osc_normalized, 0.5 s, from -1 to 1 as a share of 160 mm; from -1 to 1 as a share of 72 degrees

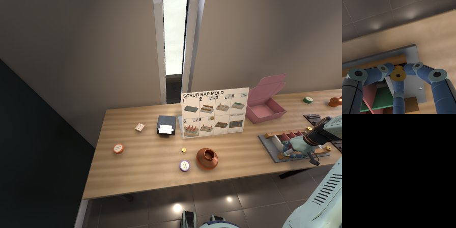R 418 -375 71, 0 0 -100, 50 87 0, 19, tips 0 -18 146, 14 9 146, -16 9 146. Base. Head 8 50. Camera 49 221 746, 64 9 -77, 14 -99 0

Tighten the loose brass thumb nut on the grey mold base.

[0.002, 0.001, 0.002, -0.003, -0.001, -0.800, 0.94, 0.000, 0.022, -0.011, -0.030, -0.024, -0.029, 0.029, -0.019, -0.027, 0.000, 0.000, 0.000, 0.000, 0.000]
